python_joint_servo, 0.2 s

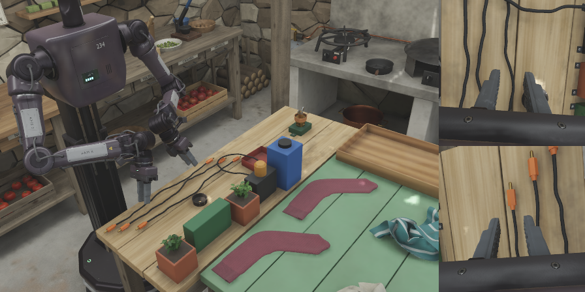R joints 29 24 -73 99 45 -107 116, 440 -114 88, 25 -39 -89, -96 4 -28, 30. L joints 12 23 -45 109 -9 -102 144, 440 126 110, 30 33 -90, 95 -4 30, 30. Torso joints 829. Base. Camera 1421 -708 1014, -59 60 -55, 74 67 -7
right.servo_j([0.505, 0.419, -1.283, 1.732, 0.793, -1.866, 2.032])
right.gripper.move(0.030)
left.servo_j([0.211, 0.397, -0.787, 1.903, -0.165, -1.789, 2.515])
left.gripper.move(0.030)
torso.move(0.829)
base.move(0.000, 0.000, 0.000)

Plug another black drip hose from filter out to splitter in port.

right.servo_j([0.516, 0.425, -1.302, 1.746, 0.786, -1.857, 2.037])
left.servo_j([0.241, 0.381, -0.813, 1.870, -0.166, -1.823, 2.533])
